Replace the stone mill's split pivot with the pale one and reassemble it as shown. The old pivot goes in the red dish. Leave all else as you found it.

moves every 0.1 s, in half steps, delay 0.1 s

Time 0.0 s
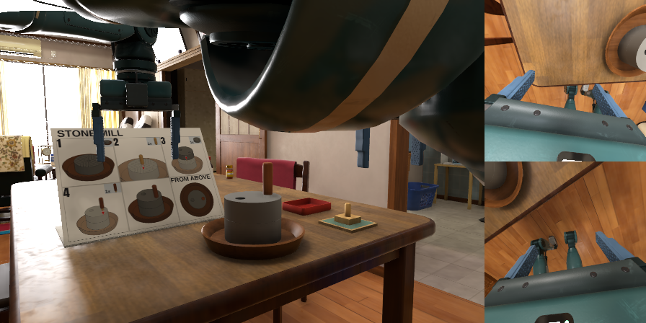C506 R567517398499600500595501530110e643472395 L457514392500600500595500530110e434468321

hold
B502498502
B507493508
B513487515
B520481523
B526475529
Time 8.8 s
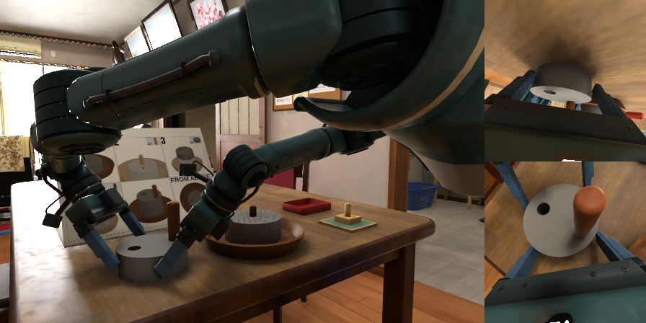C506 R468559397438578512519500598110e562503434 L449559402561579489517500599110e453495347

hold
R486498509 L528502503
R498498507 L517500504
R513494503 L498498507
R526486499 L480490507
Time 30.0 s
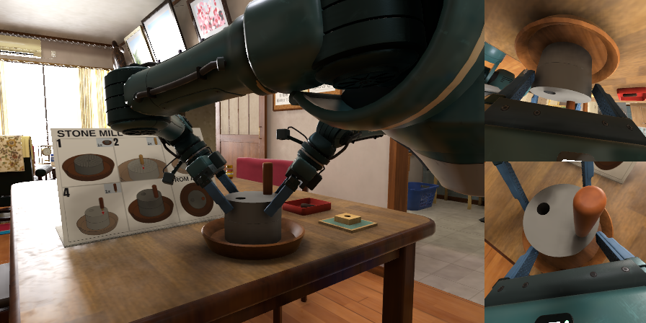C506 R516543431439578512519500598110e614492463 L497544436562578489518500598110e464490368

hold
R488496502 L521506501
R502498499 L508504504
R519496495 L490500506
R536488491498500501500 L471490509502500499500
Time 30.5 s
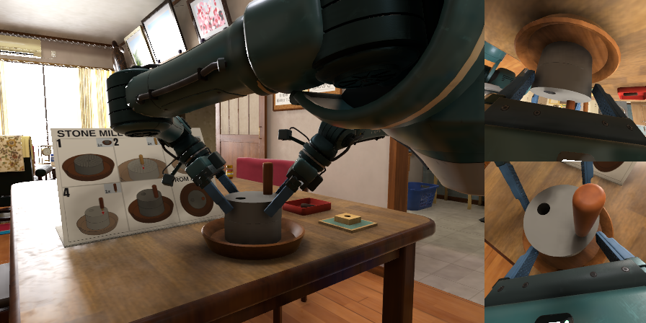C506 R516543431437576513520500598110e616493463 L497544436564576488518500598110e465491369

R545464491498500494500 L458460509502500506500
R543436493498500488500 L455434509503500513500
R540424492498500486500 L458422509503500516500
R538430492497500484500 L464428507502500514500
R528446493497500487500 L473446505502500512500
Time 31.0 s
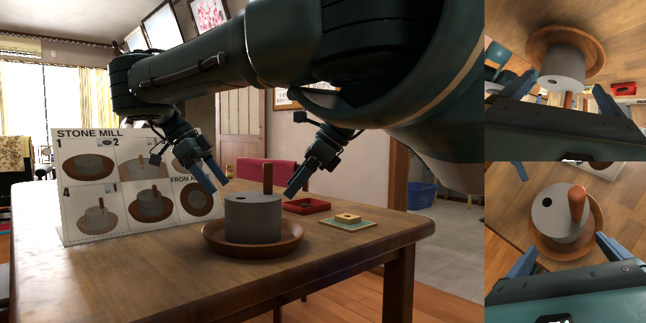C506 R527532429441580512520500598110e622484464 L488532438559580489519500598110e465484370

R517462496498500491500 L483464504501500507500
R510480499 L490482503
R503492500 L497494503501500502500
hold
hold
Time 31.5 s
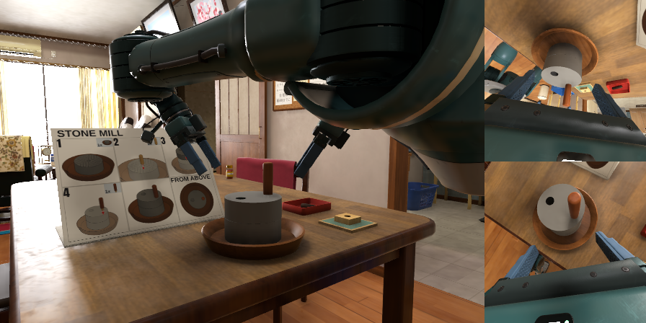C506 R532523428447584511520500598110e624478465 L483524439554584490519500598110e465479371

hold
hold
hold
hold
hold
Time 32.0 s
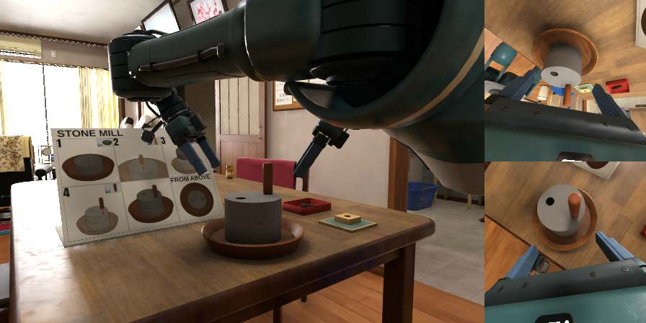C506 R531523428447584511520500598110e623478465 L483524439554584490519500598110e465479371

hold
hold
hold
hold
hold
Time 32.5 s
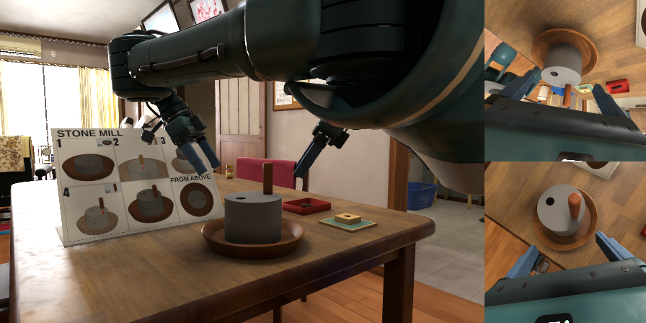C506 R531523428447584511520500598110e623478465 L483524439554584490519500598110e465479371

done
